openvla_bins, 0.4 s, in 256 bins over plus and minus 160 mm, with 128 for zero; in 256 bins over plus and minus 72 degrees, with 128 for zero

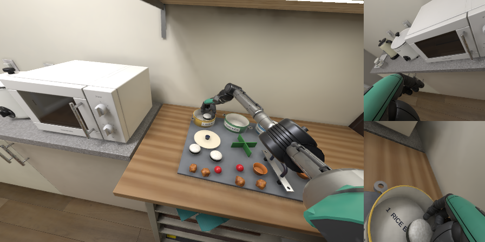R 154 -35 773, -5 80 59, -66 -47 59, 35, tips 15 12 125, 15 81 125, 6 44 74, -9 40 66, -22 39 59. L -445 30 166, -6 81 59, 52 53 -67, 96, tips 15 12 123, 21 -106 124, 4 -106 125, -13 -107 122, -28 -104 102. Base. Camera 460, 5 -80 -59

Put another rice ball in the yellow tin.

130 109 88 128 125 127 94 128 128 128 128 128 128 128 128 128 128 128 128 128 128 128 128 128 128 128 128 128 255 128 128 128 128 128 128 128 128 128 128 128 128 128 128 128 128 128 128
